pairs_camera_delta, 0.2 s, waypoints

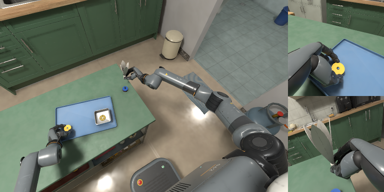R -120 -131 922, -85 25 45, -4 -90 43, 6, tips 17 35 123, 25 59 126, 6 57 124, -14 43 57. L -440 188 792, 24 -11 96, 94 28 -20, 18, tips 16 -23 124, 26 -71 125, 6 -44 69, -13 -40 62. Base. Camera 834, 6 -49 -87

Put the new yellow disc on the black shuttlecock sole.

R: position x=-1 y=-1 z=+0 rotation rx=+0.1 ry=-0.3 rz=-0.7 grip=-6 thumb thumb_x=+6 thumb_y=+29 thumb_z=-12 index index_x=-2 index_y=-20 index_z=-8 middle middle_x=+0 middle_y=-14 middle_z=-7 ring ring_x=+0 ring_y=+0 ring_z=+0 | L: position x=+1 y=-4 z=-7 rotation rx=+0.1 ry=+0.1 rz=-0.1 grip=-14 thumb thumb_x=+2 thumb_y=-12 thumb_z=-2 index index_x=-1 index_y=+11 index_z=-2 middle middle_x=+0 middle_y=+0 middle_z=-4 ring ring_x=+0 ring_y=-1 ring_z=-4 | base forward=+0 left=+0 turn_left=+0.0
